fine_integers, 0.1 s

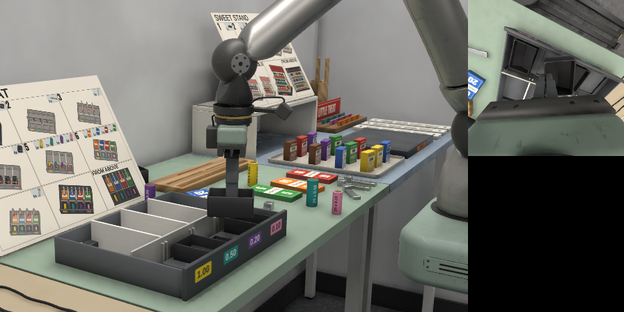R 387 357 107, 0 -1 -100, -47 88 -1, 2. Base. Camera -153 1290 415, 49 -84 -22, -86 -50 2
38748,35702,10742,7543,-30489,109,198,0,0,0

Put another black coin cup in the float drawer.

38759,40608,10642,5129,-30996,-28,0,2,-1,0
